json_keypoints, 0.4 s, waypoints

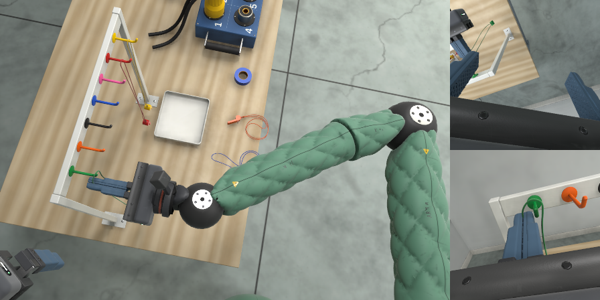R 753 -89 1254, 81 58 0, 58 -81 -1, 0. L 641 48 1462, 0 0 -100, 0 100 0, 110. Camera 528 -152 1926, 15 -24 -96, -69 -72 7
{"right": {"points": [655.6, -159.0, 1254.3, 747.3, -81.0, 1254.0, 758.9, -97.2, 1253.9]}, "left": {"points": [641.3, 47.7, 1581.9, 640.9, 112.9, 1462.0, 641.1, -17.1, 1461.8]}}

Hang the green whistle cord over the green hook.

{"right": {"points": [671.7, -149.7, 1235.9, 763.3, -71.5, 1235.6, 775.3, -88.3, 1235.5]}, "left": {"points": [640.3, 47.6, 1582.3, 640.1, 112.7, 1462.3, 640.2, -17.3, 1462.2]}}
